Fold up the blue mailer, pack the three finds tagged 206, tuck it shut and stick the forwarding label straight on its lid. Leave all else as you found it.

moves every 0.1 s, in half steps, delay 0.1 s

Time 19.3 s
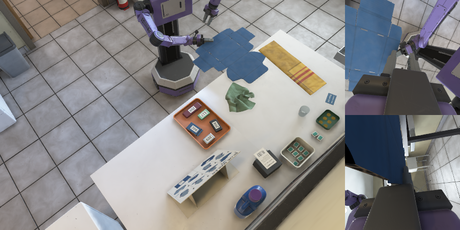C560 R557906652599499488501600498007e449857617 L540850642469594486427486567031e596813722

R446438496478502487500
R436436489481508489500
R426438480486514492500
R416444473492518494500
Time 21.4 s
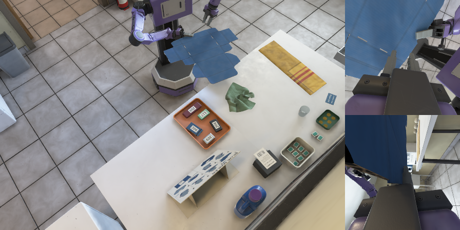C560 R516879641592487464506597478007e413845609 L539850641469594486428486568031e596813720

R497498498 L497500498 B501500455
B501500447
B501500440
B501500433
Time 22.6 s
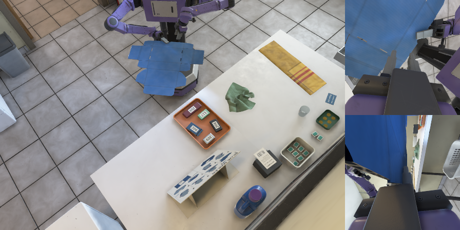C560 R464879625558487420493598479007e361844654 L484850613467594506476486596031e575813649

B502500421
B502500426
L502500500 B501500433
B501500440
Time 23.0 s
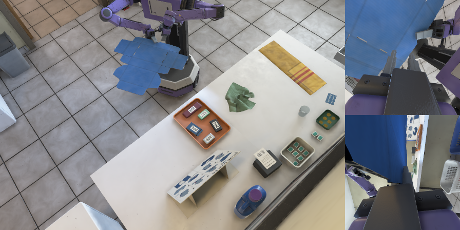C560 R442879627538487409488598481007e348844679 L458850611469594513499486599031e555813626

B501500447
B501500456
L502500499 B501500466
B501500476
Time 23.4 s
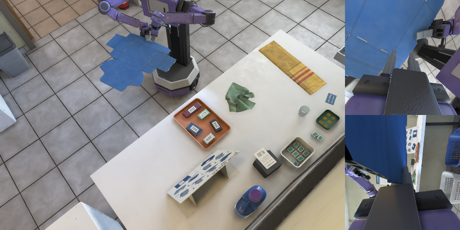C560 R428879632524487404486597483007e343844697 L441850613471594518514486598031e539813613

B500500485
R504500498 L504500500 B500500494
B504500499
B510500501
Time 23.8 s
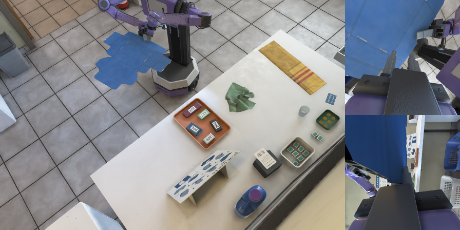C560 R423879634519487403485598484007e342844703 L436850614472594519519486597031e534813609

R499500498 B516500500
L496502495 B522500499
B528500498
B533500497
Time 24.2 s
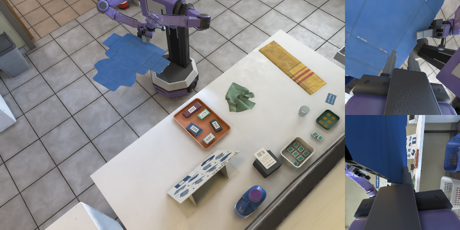C560 R421879629519487403485597484007e339845698 L434850610472594519519486597031e531813605

B538500496
B544500496
B549500496
B554500495
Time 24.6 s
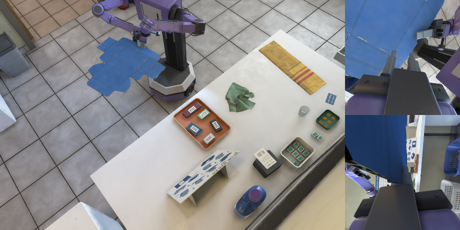C560 R411879617518487403485597484007e330845687 L424850598472594519520486597031e522813591

B558499495
B562499495
B565500496
B568500496
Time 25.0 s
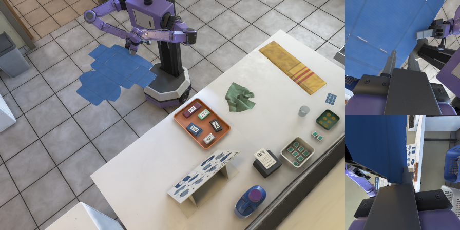C560 R396879599516487402484597484007e317845670 L409850579472594520521486597031e506813571

B571500495
B574499493
B576499494
B577499494
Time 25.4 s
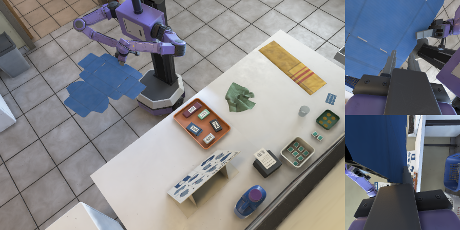C560 R379879576515487402484597484007e300845648 L391850556473594520522486596031e488813547

B578500496
B578500495
B579499494
B578499493
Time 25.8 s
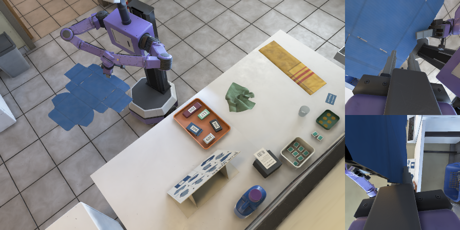C560 R358879551514487402484597485007e280845624 L370850531473594521524486596031e467813521

B578499494
B576500496
B575500495
B572500495
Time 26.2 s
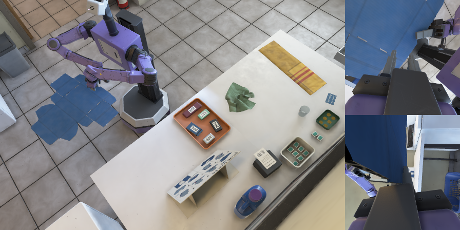C560 R336879527512487402484598485007e261845602 L348850506474594521526486596031e445813494

B570499493
B567499494
B563500496
B559500497
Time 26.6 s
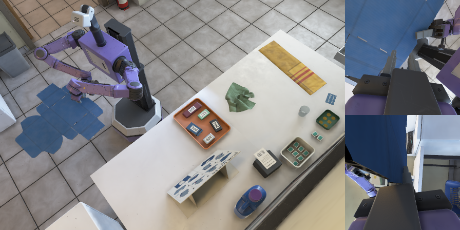C560 R317879505510487401483598485007e242845581 L328850484474594522528486595031e425813471

B555500496
B551500495
B546500497
B541500496
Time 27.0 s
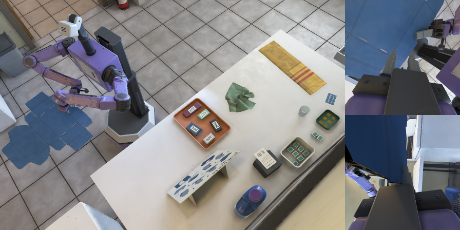C560 R302879487509487401483598485007e228844565 L312850467474594522528486595031e409813452

B536500496
B530500497
B524500498
B518500499
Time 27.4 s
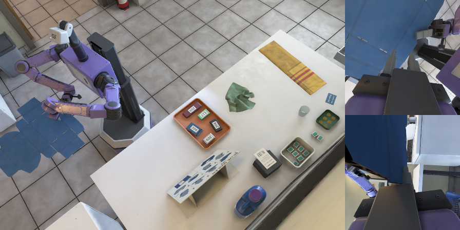C560 R291879476508487401483598486007e218844554 L301850456474594522529486595031e398813440

B513500499
hold
B502500502
B501500507
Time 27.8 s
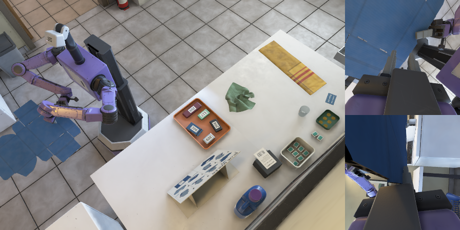C560 R287879472508487401483598486007e214844550 L297850451474594522530486594031e394813436

B502500515
B503500524
B504500532
B506500539
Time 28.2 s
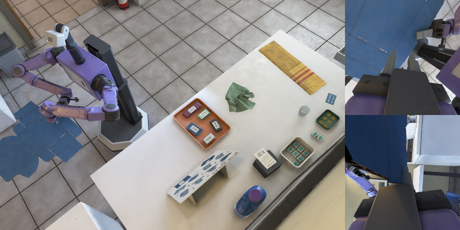C560 R290879470512487402484597485007e214845545 L301850450474594521526486596031e398813437

R502498499 B507500546
R502498499 L502500499 B508500553
L502500499 B508500559
B509500565
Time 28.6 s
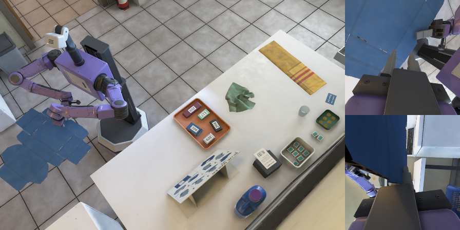C560 R299879462524487404486598483007e214845527 L313850444471594518514486598031e411813444

B510500570
B511501575
L502500500 B511501579
R502500500 B511501583
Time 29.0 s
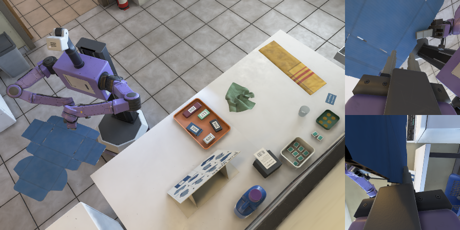C560 R315879453542487410489597481007e219845500 L332850438468594512495486599031e428813457

B512501585
B513501588
B513501589
B513501590
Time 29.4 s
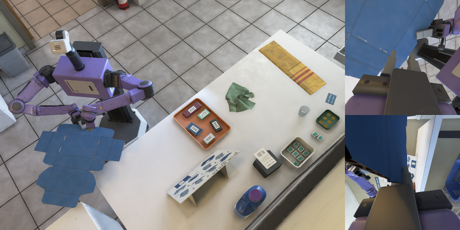C560 R337879446562487423494597478007e233845469 L357850435466594504471486595031e446813477

B512501590
B512501589
B512501587
B512501585
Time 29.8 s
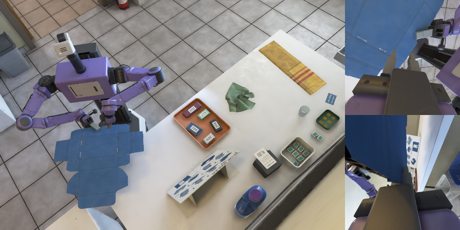C560 R361879445580487441500598478007e254845441 L383850440466594495448486584031e459813502

B512501582
B511501578
B511501573
B510501569
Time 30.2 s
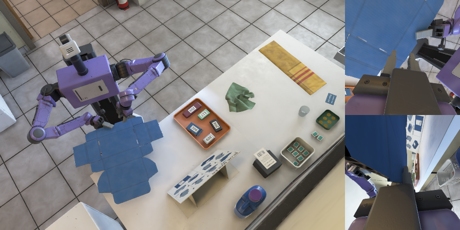C560 R383879449591487461505598478007e280845420 L406850449468594488430486570031e465813528

B509501563
R498498499 B508501557
B507501550
L497498500 B506500544
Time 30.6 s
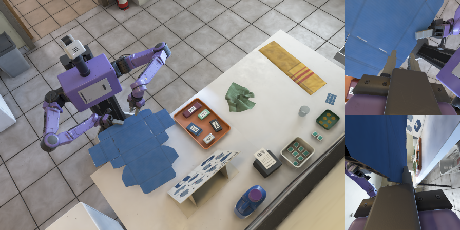C560 R399879456597487479509598480007e303845409 L422850460471594482418486556031e465813548

B505500536
B504500529
L499500498 B503500522
R497500500 B502500514
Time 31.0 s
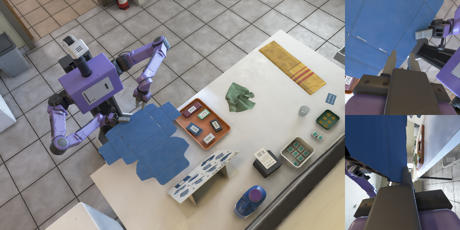C560 R408879461599487489511597481007e318844404 L430850468473594479413486547031e463813560

L497500497
hold
R499498498
R499498498
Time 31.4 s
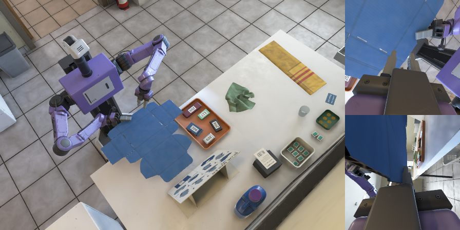C560 R410879463599487492511597481007e321845403 L432850470474594478412486544031e463813563

hold
L501500502
hold
hold
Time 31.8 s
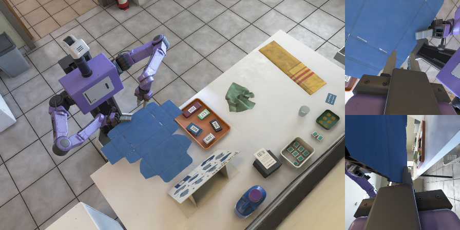C560 R409879463599487492511598481007e321844403 L431850470474594478412486544031e463813562

hold
R500494500 L500494500
R500482500e500482500 L500482500e500482500
R500466500e500466500 L500466500e500466500
R500454500e500454500 L500456500e500454500
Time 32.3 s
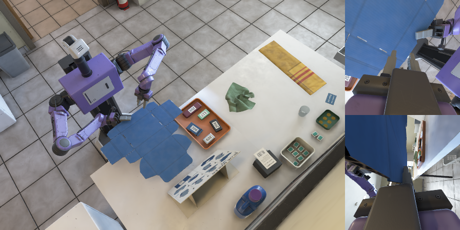C560 R409878462599487492511598481007e320844403 L431848469474594478412486544031e463812562

R498460501e500460500 L498460501e500458500
R498474501 L498474501
hold
hold
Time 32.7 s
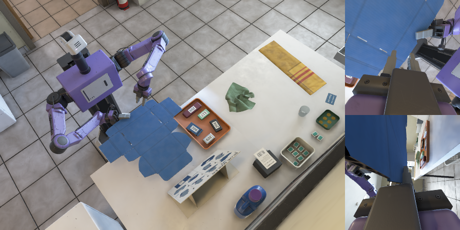C560 R409871463599487492511597481007e321837403 L431842470474594478412486545031e463805562

R478524482 L515510478494502492495
R456548464 L529520456488506484491
R439570449499500498500 L539528440483508478500
R435572444 L541530436481508477497
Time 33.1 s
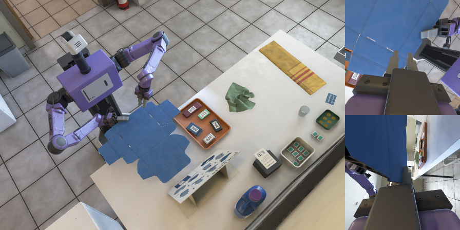C560 R405876459599487492512597481007e317837402 L435844465478594475412492547022e463805561

R438574447 L541530436480506478500
R441572452 L544530439480506478496
R453572463501500502500 L544530439480506478500e509516473
R465570472504500502500 L544530437481508477496e509518473
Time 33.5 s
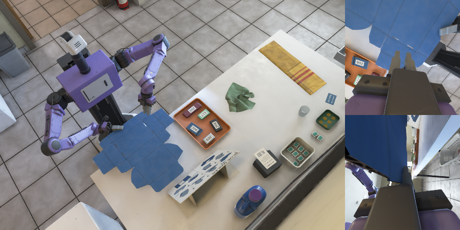C560 R395888451599486492512597481007e307841401 L441849456488593466414507550015e464806556

R477568480505500503500 L543530435480508475500e509520473
R483564485508502504500 L543530435480508475500
R491552492512502508500 L543528438478506476500
R495540497516500510500 L543528438480506478496
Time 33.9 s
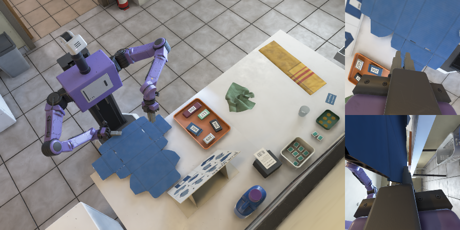C560 R390901446599489492510598485007e305846402 L449855443501589455419527552011e465809551

R500528500520500512500 L543526438480508478500
R500518500519500511500 L543528438481508477495
R500512500515500509500 L543526438480508475500e504522473
R500506500511500507500 L541526442481506477500e504526473
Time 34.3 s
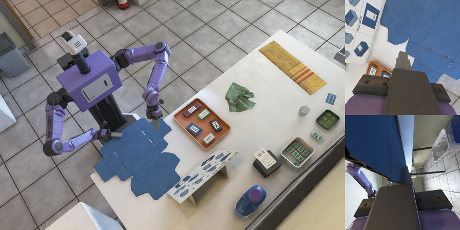C560 R389906446600497491503600496007e307846402 L457860432510583445426543552000e466812546

R500504500 L526518459485504484500
hold
hold
L500500500
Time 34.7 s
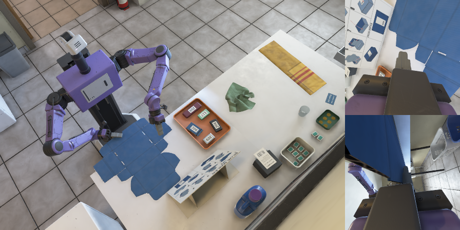C560 R389907446600499490501600499007e308845402 L461862426516577438432554550000e466815542

hold
R500500500501500502500
R500496500507500505500
R500494500514500512500
R502488499523500520500
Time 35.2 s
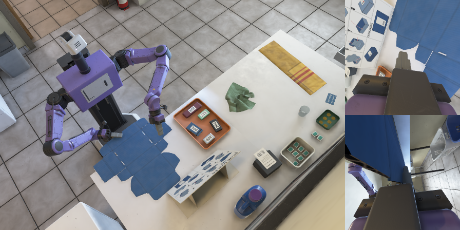C560 R389907446600500490500600500007e308845402 L461862426516577438432554549000e466815543

R502482499534500527500
R505478496544500536500
R506474495552500543500e498370507
R508474491560498549500e492352522
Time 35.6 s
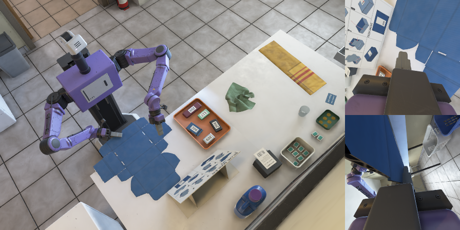C560 R390904446598517492485597518007e308833401 L461862426516577438432554549000e466815543

R511474488565498553500e478350533
R513476484568500556500e467366542
R516476482569500558500e453400537
R518480481569500558500
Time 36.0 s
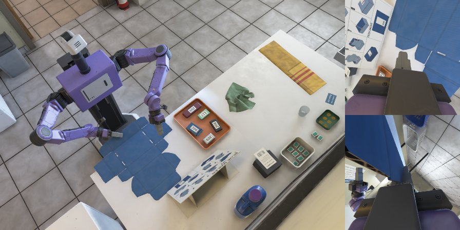C560 R391900444590543502461580545007e306808406 L461862426516577438432554549000e466815542

R518482478569500558500
R518488475569502558500
R519492472568502556500
R520498471568502556500
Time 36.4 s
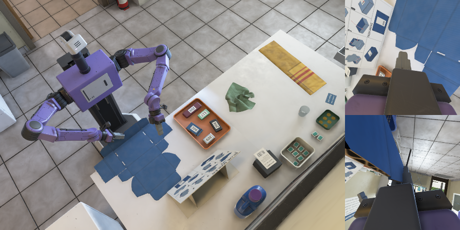C560 R395896440568568527439533572007e298802408 L461862426516577438432554549000e466815543

R522502473568500556500
R523508474568500556500
R521512475566500554500e586560485
R521516478565500553500e589570490
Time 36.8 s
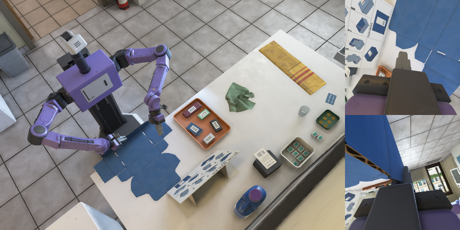C560 R398895436547571552436487576007e305810405 L461862426516577438432554549000e466815543

R519520479561500551500e592578496
R516522485557500546500
R513522487550500540500
R509520493538500531500
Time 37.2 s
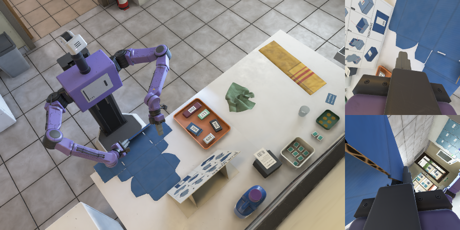C560 R401897432526557578448440561007e320822404 L461862426516577438432554549000e466815543

R506516495527500522500
R502512499516500513500
R498510501507500505500
R495506504488500492500
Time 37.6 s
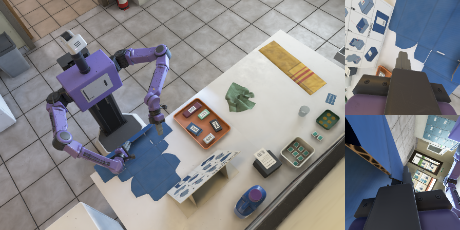C560 R403899430517543589461420546007e328830405 L461862426516577438432554549000e466815542

R492500509471500477500 L501504494
R485492517452500459500e424428489 L496514483
R479486522438500447500e401418492 L491526466
R476484527427500438500e386418499 L487534454
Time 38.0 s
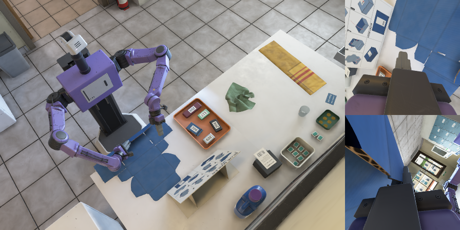C560 R402898431522553582453432556007e322823404 L461863425516577438432554549000e466815542

R473488527423498436500e391426508 L486538447
R474494528424498437500e404440515 L487540449
R477496529430498441500 L489540448
R480500526439500449500 L490540449
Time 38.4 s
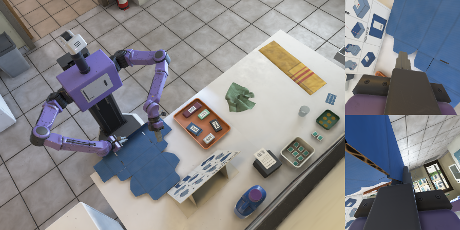C560 R398896436547571553436485576007e303809405 L459869417516577438432554550000e465817532

R485500522451500457519 L489538448
R490502516466500471500 L487540449
R489496506479500481504 L487538449
R467472491490500490500 L487540449
